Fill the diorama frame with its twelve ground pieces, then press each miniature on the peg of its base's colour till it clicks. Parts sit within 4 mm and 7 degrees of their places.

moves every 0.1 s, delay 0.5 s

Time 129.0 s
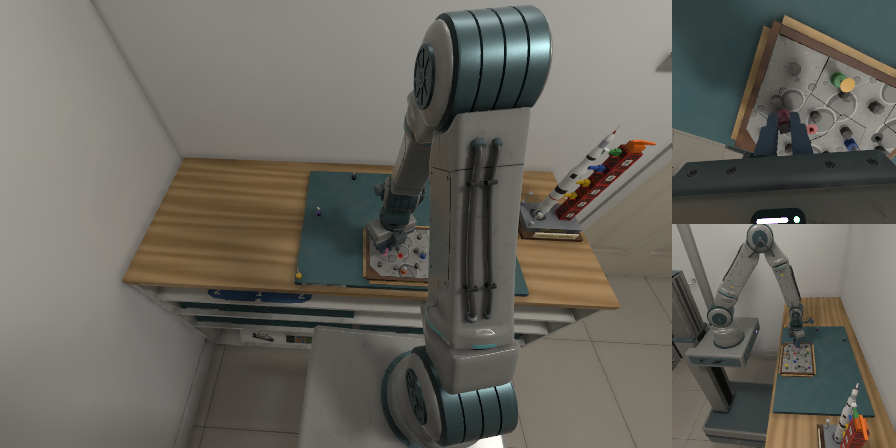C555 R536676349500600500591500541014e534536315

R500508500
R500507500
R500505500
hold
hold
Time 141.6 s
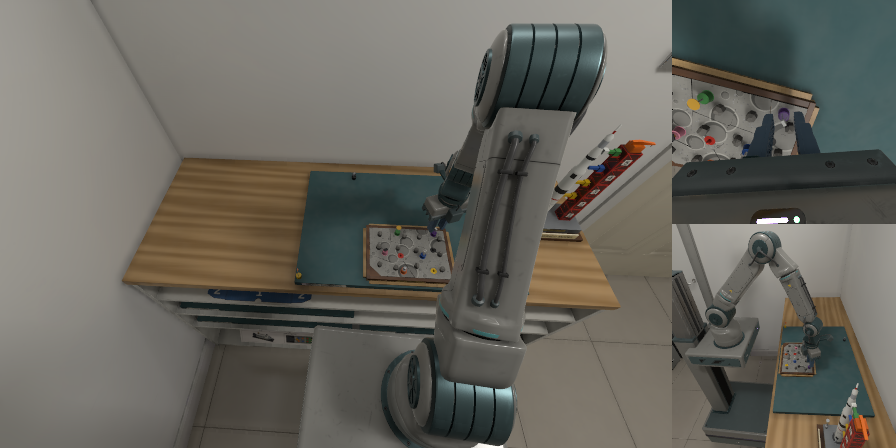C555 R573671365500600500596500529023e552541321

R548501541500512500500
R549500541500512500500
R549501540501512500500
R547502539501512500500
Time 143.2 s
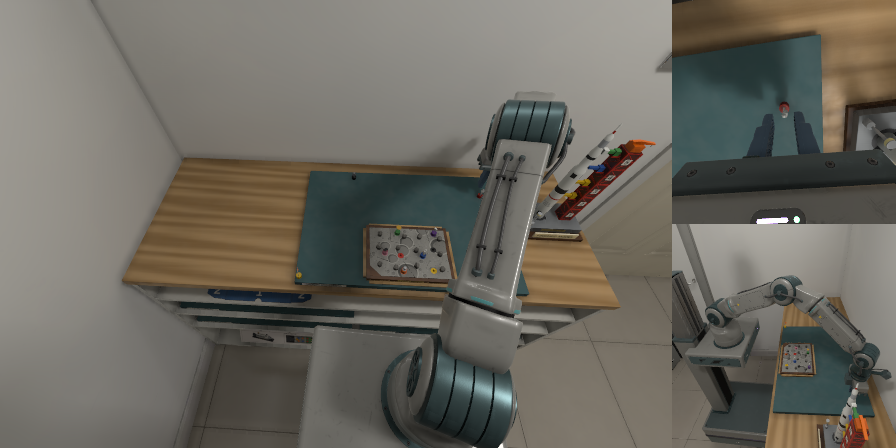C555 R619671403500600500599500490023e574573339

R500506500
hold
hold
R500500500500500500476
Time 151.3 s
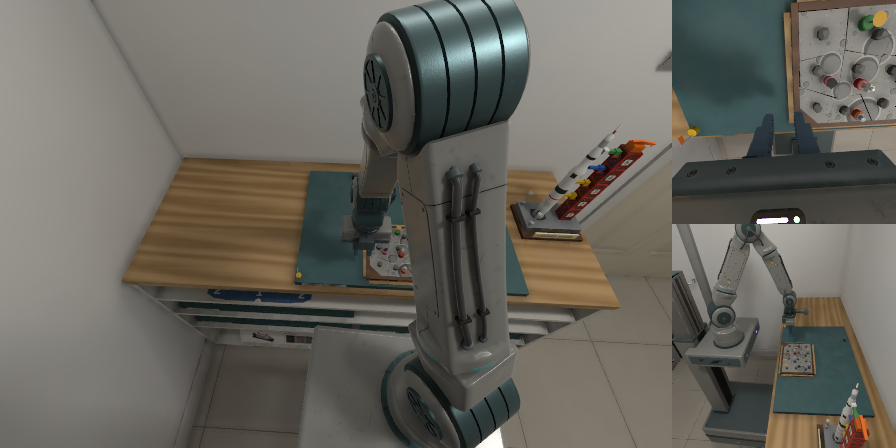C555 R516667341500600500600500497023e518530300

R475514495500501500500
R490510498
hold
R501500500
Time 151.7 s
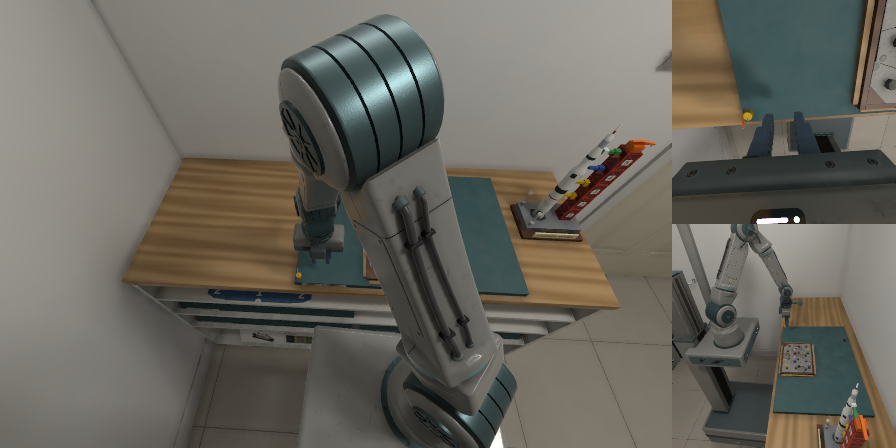C555 R489667335500600500600500496023e504533294

hold
R500500500
hold
R500506500
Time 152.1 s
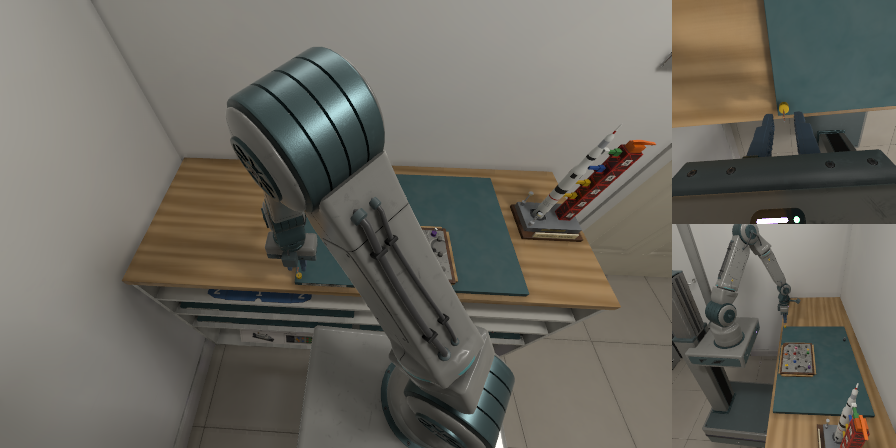C555 R477672333501600500600499494023e496537293

R500517500
R500525500
R501527500
R500521500
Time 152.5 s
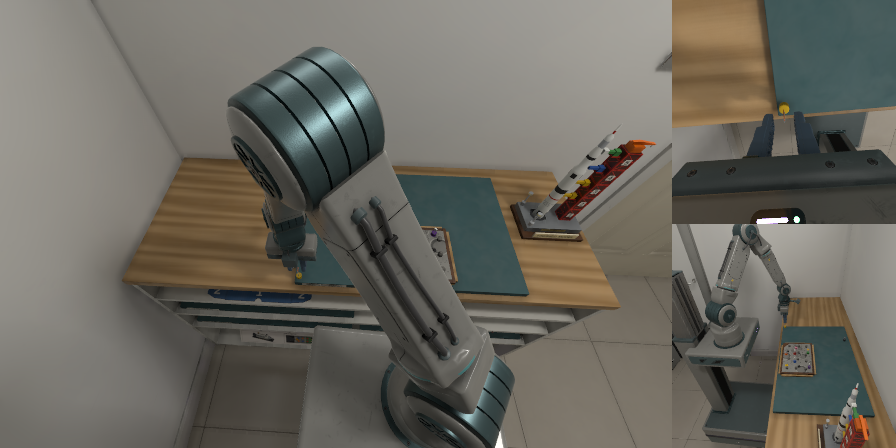C555 R477672333500600500600500495023e496537293

R500510500
hold
hold
hold
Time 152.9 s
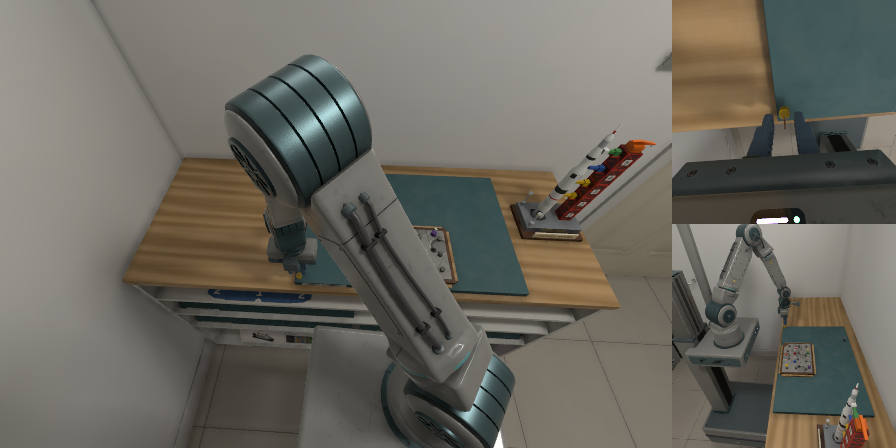C555 R477678333500600500600500494023e493540297

R500500500500500500476
hold
hold
hold
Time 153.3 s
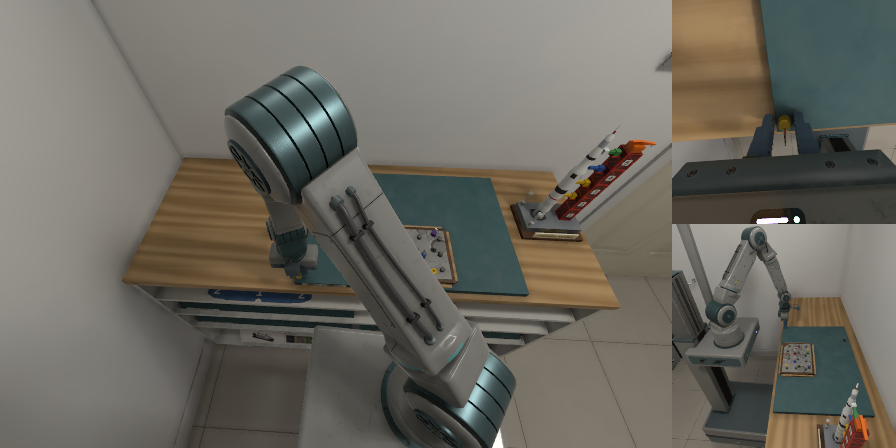C555 R477683333500600500600500495023e491544301

R501495500
R501487500
R509475500500503500500
R524462501500508500500
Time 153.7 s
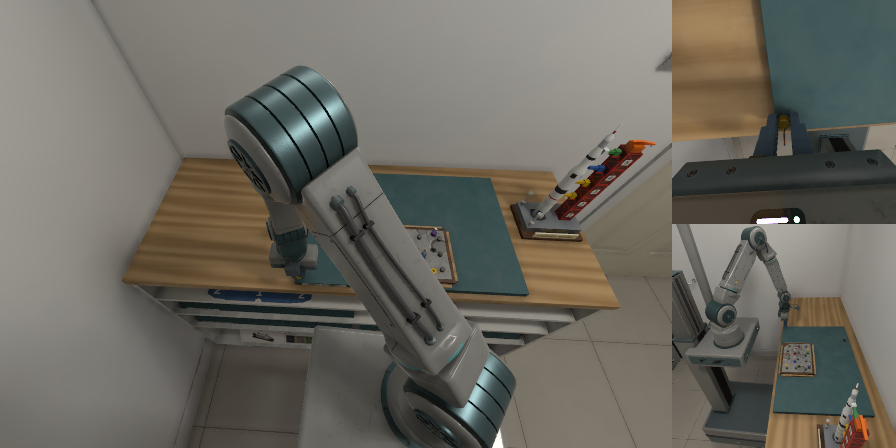C555 R477683333500600500600500495014e491544301

R542462501500515500500
R556474501500520500500
R563488502500522500500
R565496502500523500500
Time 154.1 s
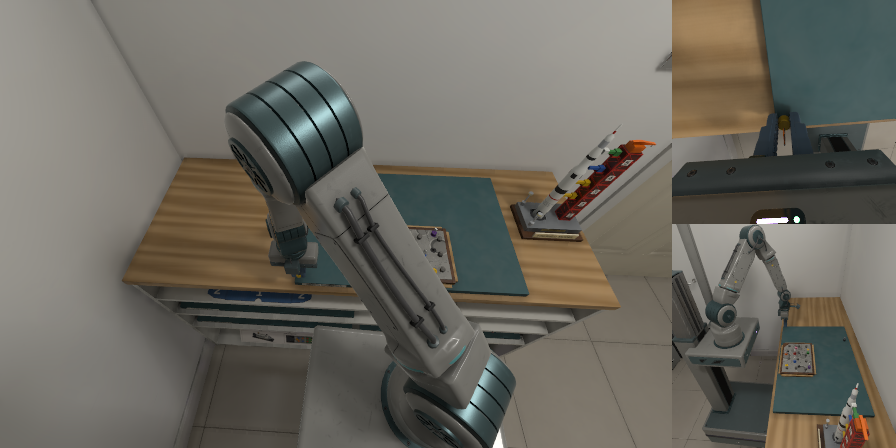C555 R477679333500600500600500494014e492542299

R566499502500524499500
R566500501499524499500e523496509
R565500502500523499500
R565500501500523500500
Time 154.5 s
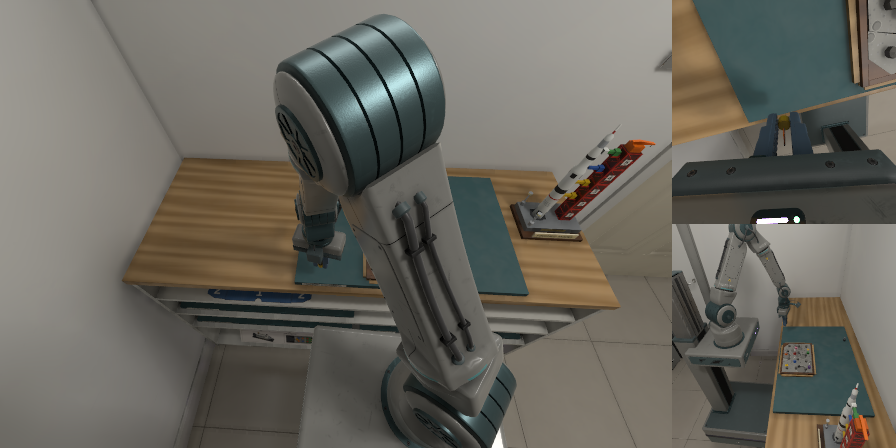C555 R496667333499600500596501472014e505531293

R566500501500523500500
R566501501500523499500
R563506502500522499500
R559516502500521499500
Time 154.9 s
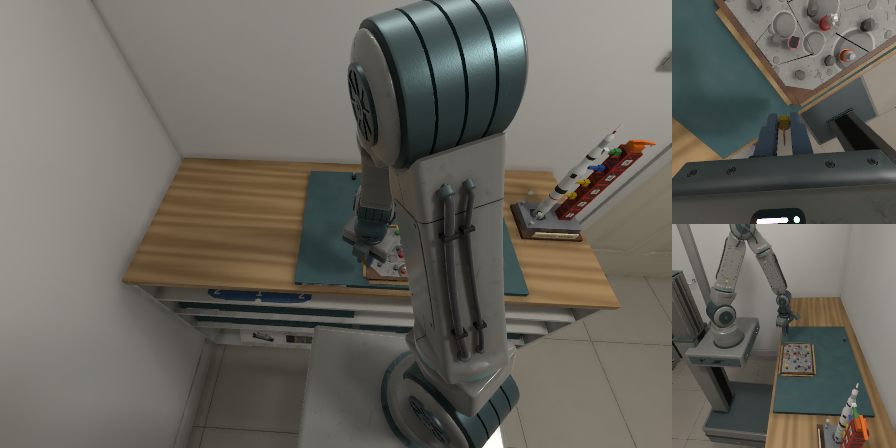C555 R523666334500600500580500441014e518528296

R547522501500517500500
R528523500500510500500
R512516500500504500500
R503508500
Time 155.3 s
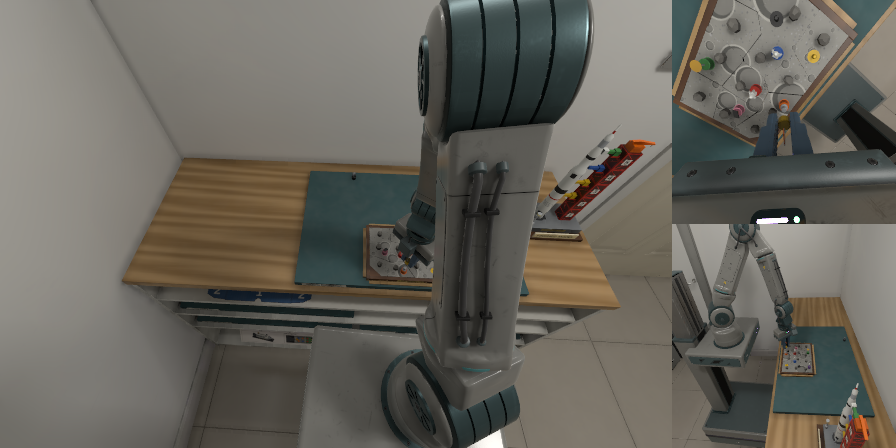C555 R551666334500600500556500417014e530528301

hold
hold
hold
hold
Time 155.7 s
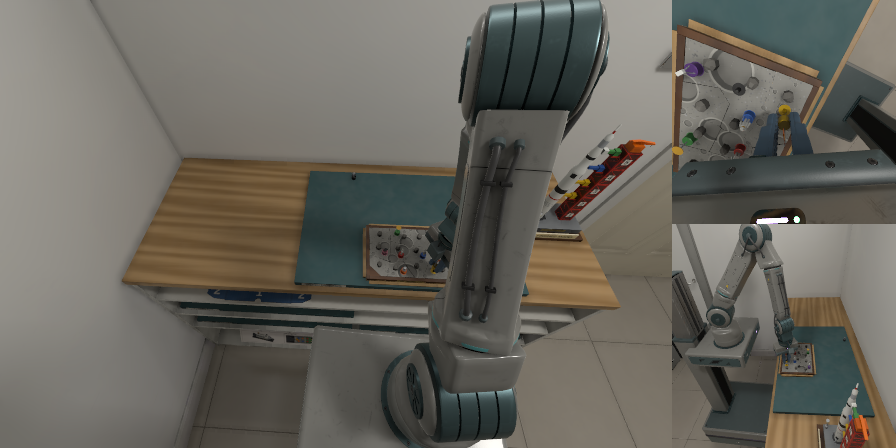C555 R567675335500600500538500408014e543534312

R500500500
R500503500
R500507500
R501509500
R501507500
R500504500500501500500
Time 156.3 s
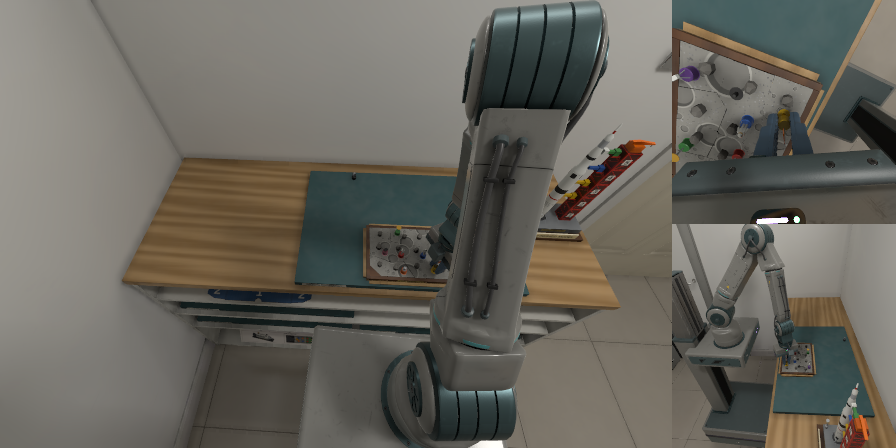C555 R568676335500600500538500407014e545535314

hold
hold
R500504500
R500508500
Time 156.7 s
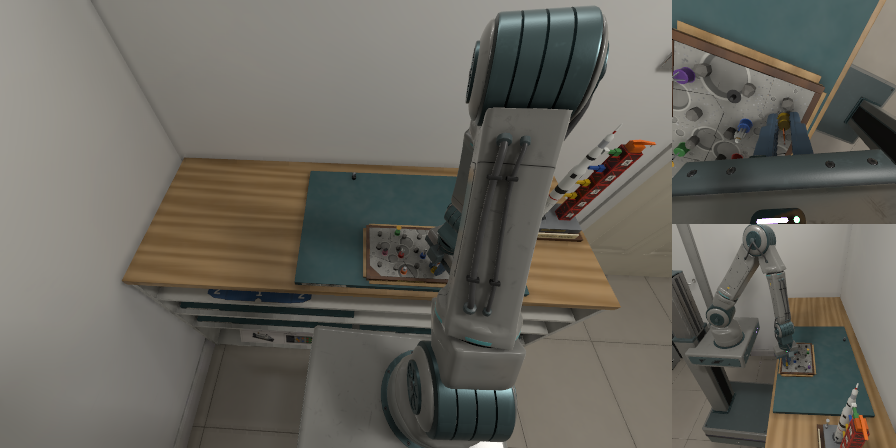C555 R568679335500600500538500407014e547536316

R500510500
R500513500
hold
hold
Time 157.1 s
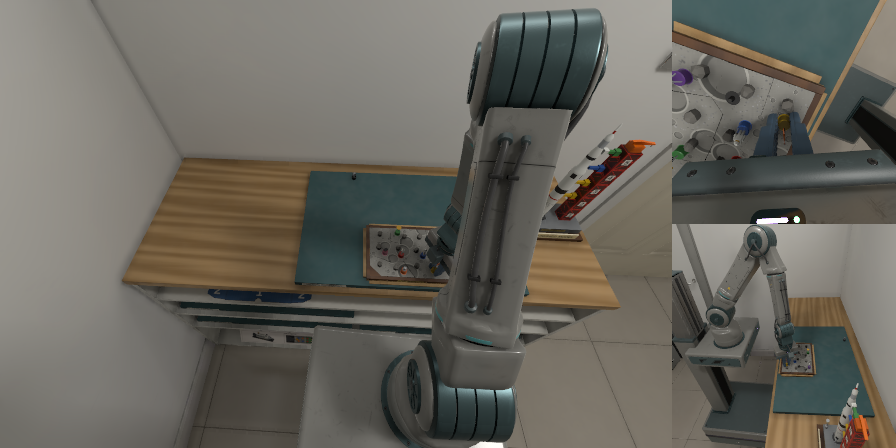C555 R568679335500600500537500407014e548537317

R499508500
R499504500
R500500500
R500496500
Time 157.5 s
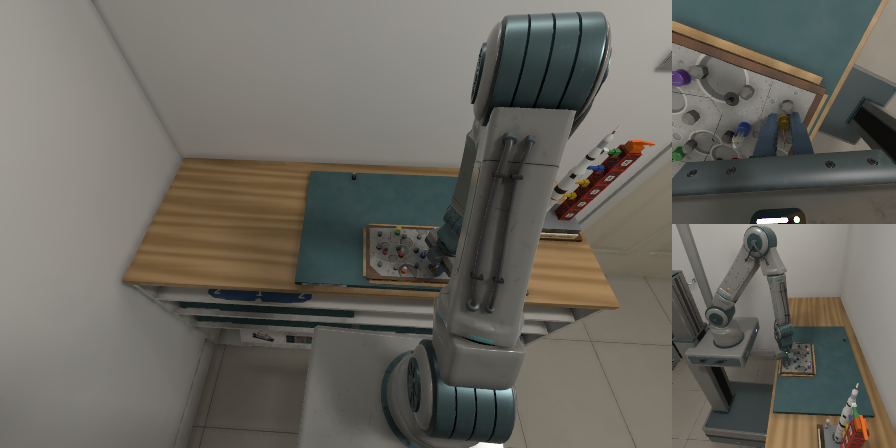C555 R568680335500600501537501407014e549538318

hold
hold
hold
R500501500
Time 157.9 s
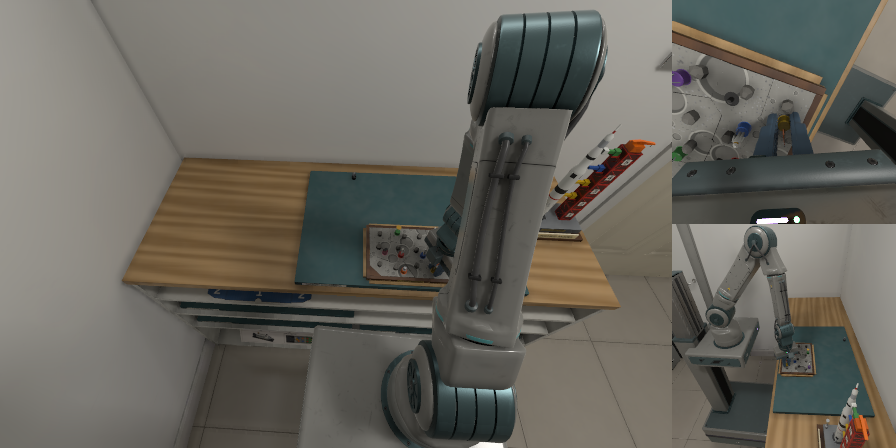C555 R568680335500600500537500407014e548537317

R500503500
R500503500
R500501500500500500510
hold
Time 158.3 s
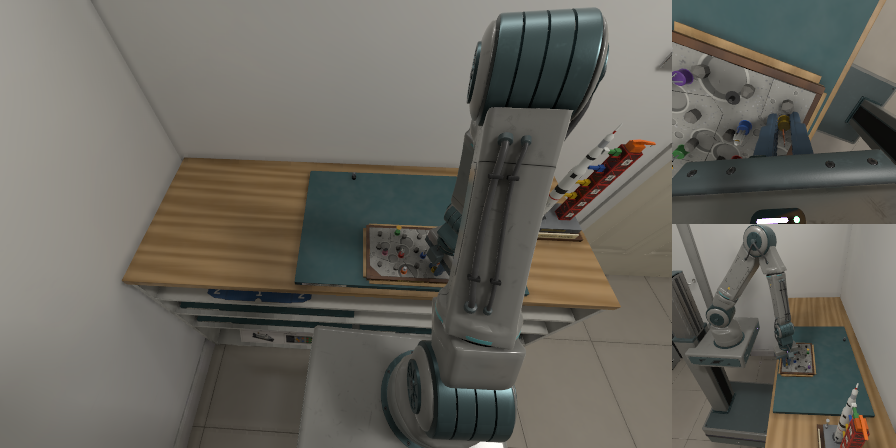C555 R568679335500600500537500407014e547537316

hold
hold
R500499500
R500492500
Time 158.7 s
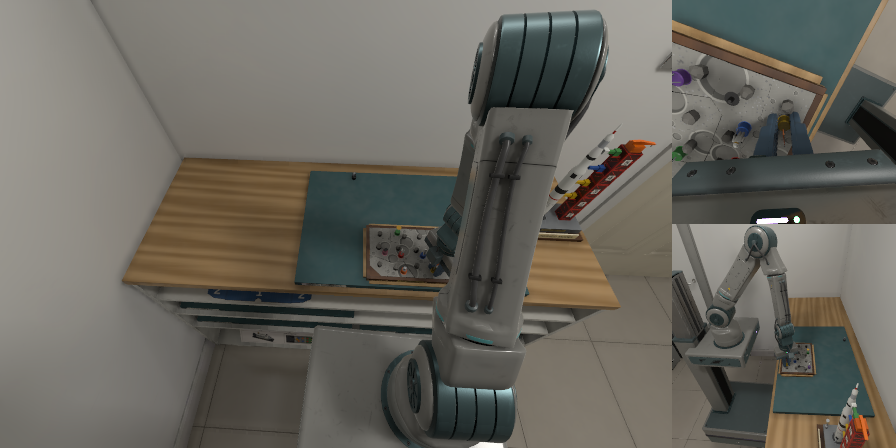C555 R568680335500600500537500407014e548538317

R500483500
R500472500
R499468501500499500500
R497477506500498500500
R493490514500495500500e484499498
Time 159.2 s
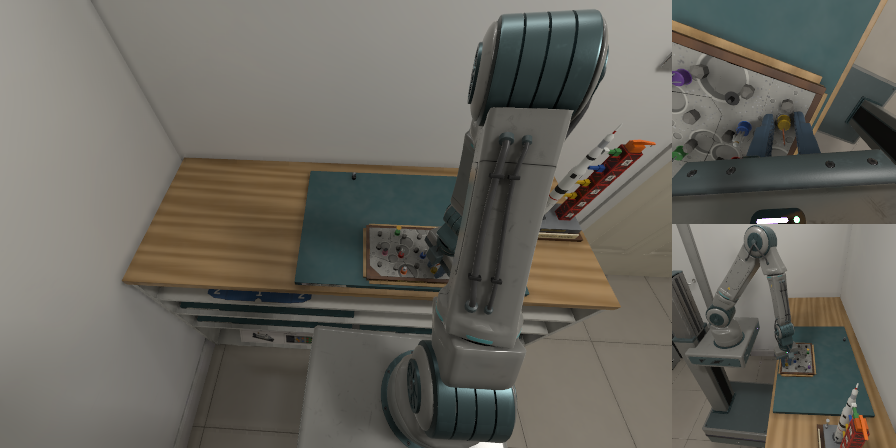C555 R568679335500600500537500407024e548537317

R484499530499489500500e481507510
R474501545500484500500
R468501554500481500500
R467500556500480500500
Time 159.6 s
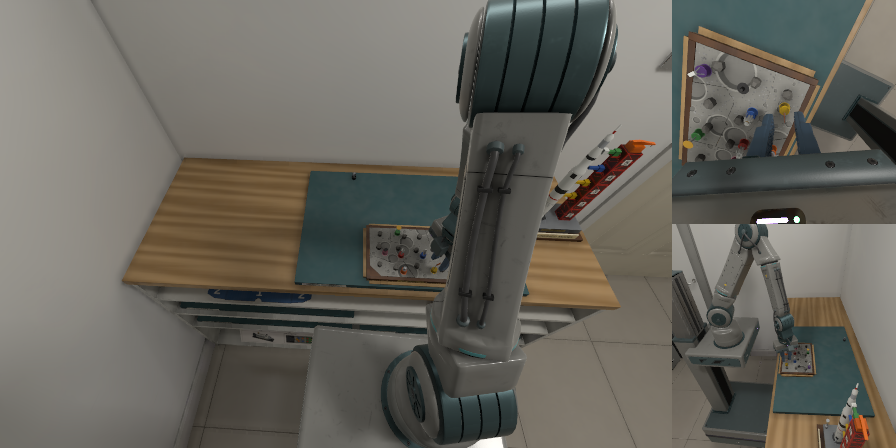C555 R568668335500600500538501407024e541531309

R467501557500480500500
R468501557501480500500
R468500557501480500500
R467500557501480500500
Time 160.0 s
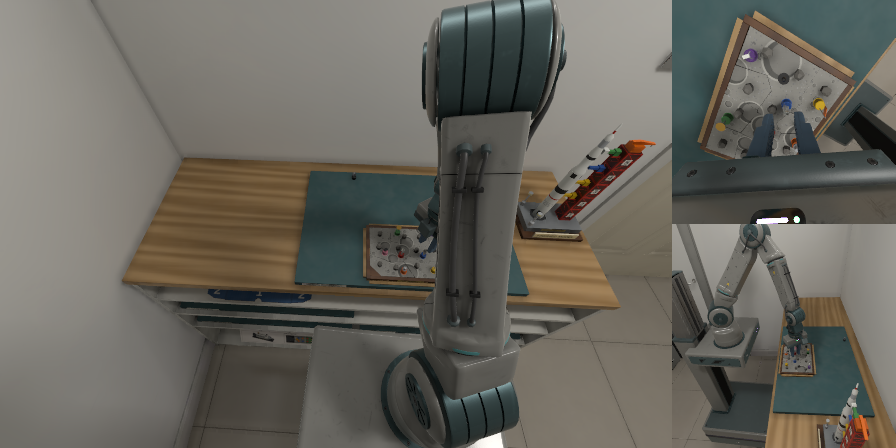C555 R560667349500600500553500415024e534533311

R467500557500480501500
R468501557500480501500
R468501557501480501500e490533525
R468501557501481500500
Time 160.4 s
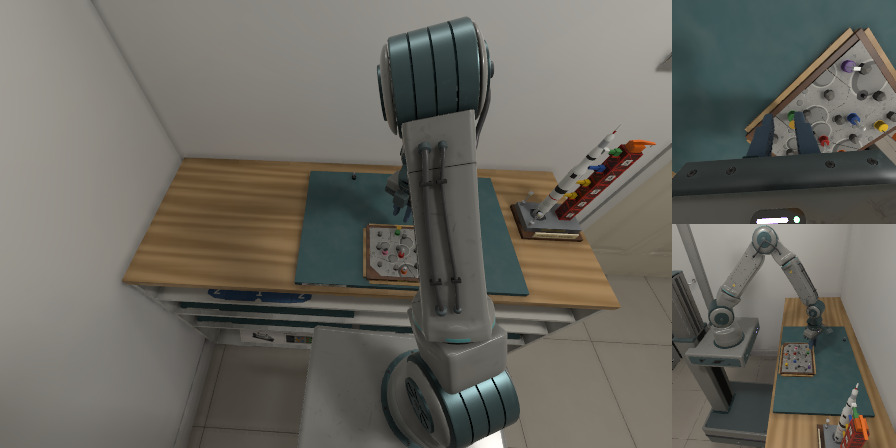C555 R546667373500600500576500435024e525541319

R468501556501481500500
R471503553501482501500
R479508539501486501500
R487513524501492500500
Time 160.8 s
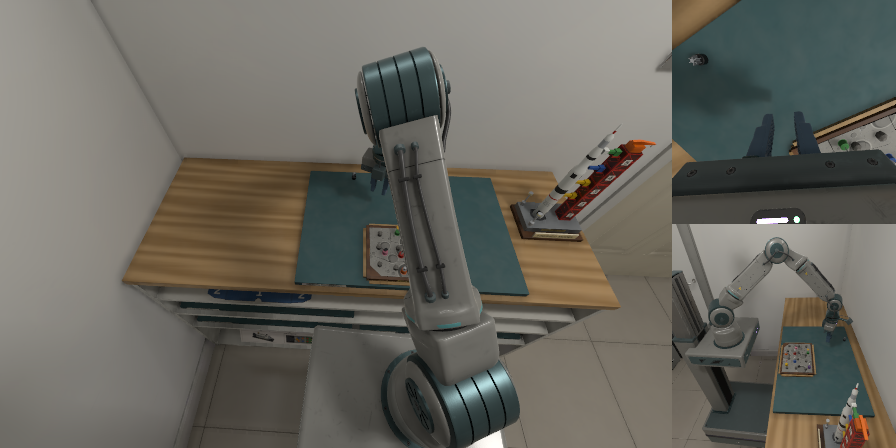C555 R532667397500600499591500460024e521552329

R495510510501497500500
R499504503
hold
R500499500
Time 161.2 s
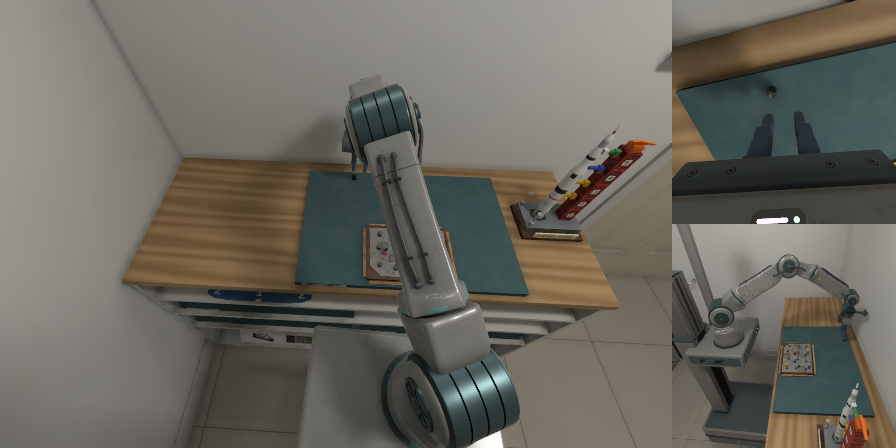C555 R519668420500600499599500485024e518569340

R500501500
R500511500
R501521500
R501527500
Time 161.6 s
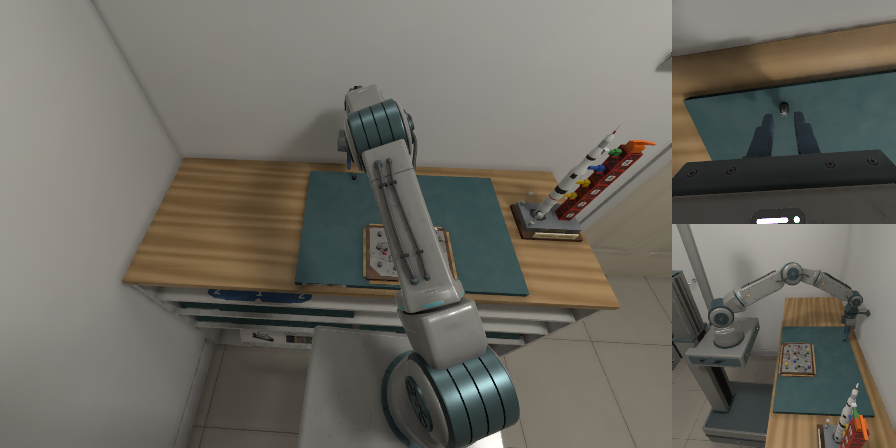C555 R517671424500600500600500490024e518577344

R500526500
R500516500
hold
hold
hold
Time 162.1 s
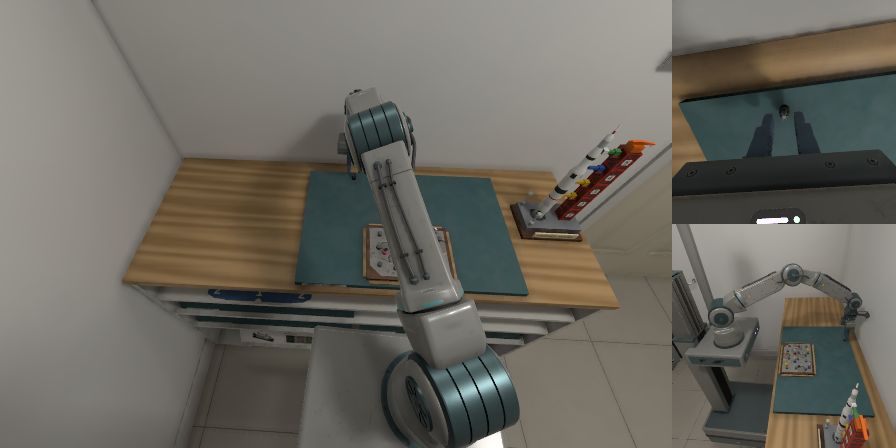C555 R517676424500600500600500490024e518580345

R500500500500500500476
hold
hold
hold
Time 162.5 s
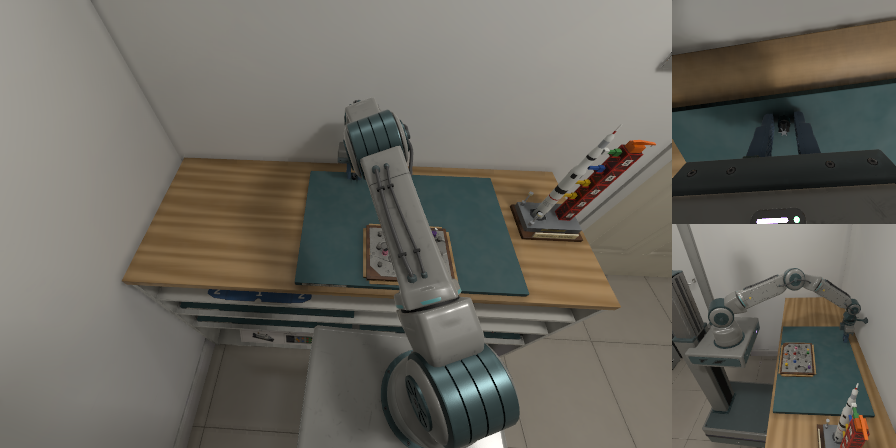C555 R517683424500600500600500490024e518584346

R500499500
R500492500
R502483497500499500500
R510472487500496500500
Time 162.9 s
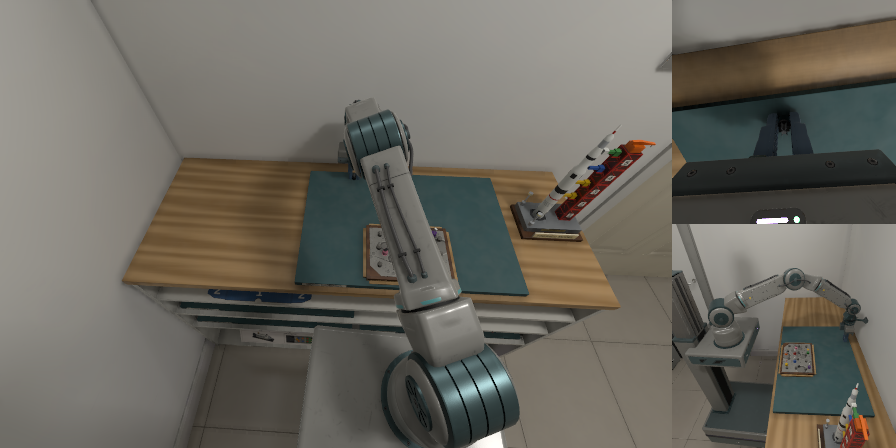C555 R517683424500600500600500490013e518584346

R518468475500494500500
R528477462500491500500
R535491452499488500500
R538498448499487500500
R538499447500488500500
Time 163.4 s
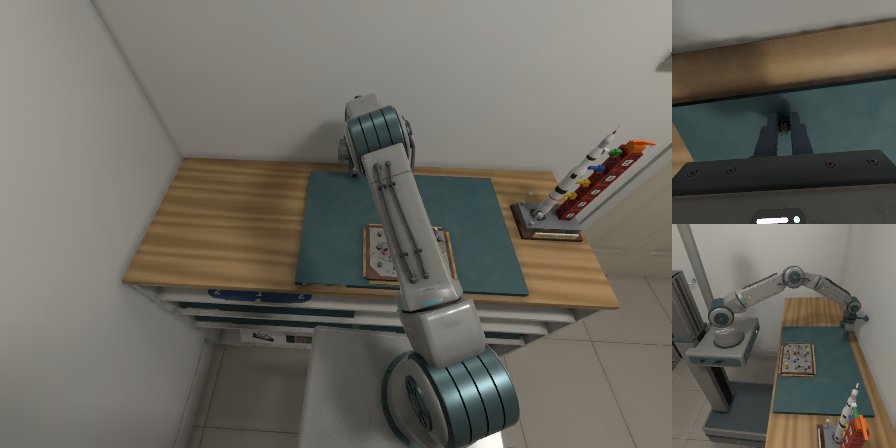C555 R518678423500600500600500491013e518581345

R538500446500488500500e520468479
R539500447499488500500e521472479
R538500448499487499500e525475480
R538500448499487499500e528477479
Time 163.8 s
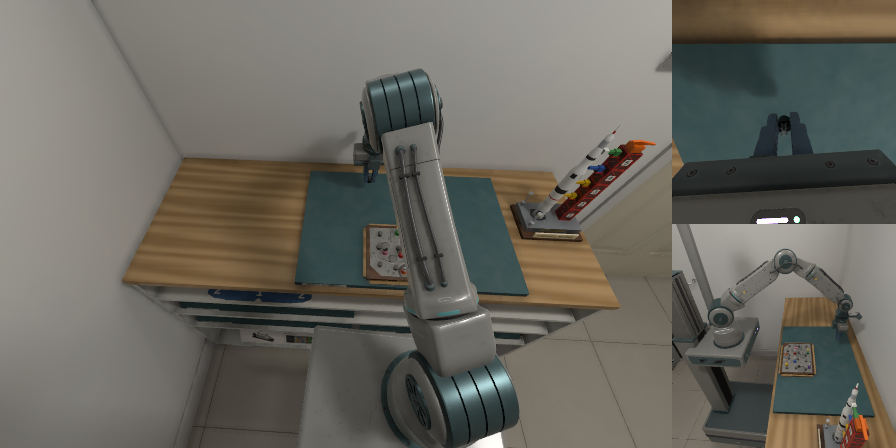C555 R530671406500600500600500506013e523562337

R538499447500488500500e528479479
R538500448500488500500e529482479
R536502451499488500500e529486481
R532505456499489500500e527491485
